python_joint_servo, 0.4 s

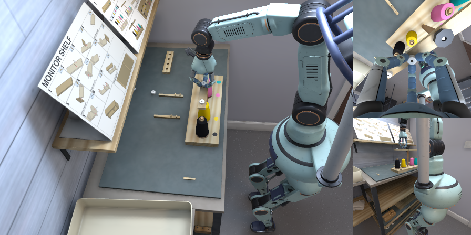R joints 17 0 106 2 66 146, 379 -115 1141, 0 -1 -100, -96 -27 0, 16, tips 0 -16 146, 15 8 146, -14 8 146. Torso joints 284. Base. Camera 366 767 2053, 10 -61 -79, -100 -7 -8
arm.servo_j([0.300, 0.004, 1.858, 0.035, 1.152, 2.554])
arm.gripper.move(0.016)
arm.move_thumb(0.000, -0.016, 0.146)
arm.move_index(0.015, 0.008, 0.146)
arm.move_middle(-0.014, 0.008, 0.146)
torso.move(0.284)
base.move(0.000, 0.000, 0.000)

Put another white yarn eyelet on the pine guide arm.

arm.servo_j([0.297, 0.007, 1.872, 0.034, 1.134, 2.556])
arm.gripper.move(0.002)
arm.move_thumb(0.000, -0.009, 0.143)
arm.move_index(0.006, 0.002, 0.142)
arm.move_middle(-0.004, 0.003, 0.141)
